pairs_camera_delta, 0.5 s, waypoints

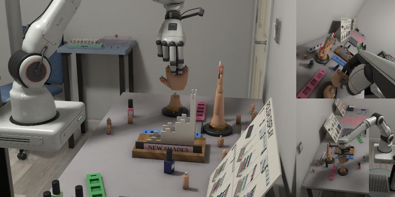R 116 -117 1619, 3 94 34, -13 34 -93, 21, tips 22 43 176, 33 86 178, 9 85 178, -14 61 79, -31 59 72. Base. Camera 627, -1 -94 -33

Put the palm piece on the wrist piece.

position x=-34 y=-3 z=-2 rotation rx=+0.6 ry=+33.7 rz=+13.1 grip=-15 thumb thumb_x=+2 thumb_y=+25 thumb_z=-8 index index_x=-2 index_y=-12 index_z=-4 middle middle_x=-1 middle_y=-12 middle_z=-5 ring ring_x=+0 ring_y=+0 ring_z=+0 little little_x=+1 little_y=+0 little_z=+0 | base forward=+0 left=+0 turn_left=+0.0
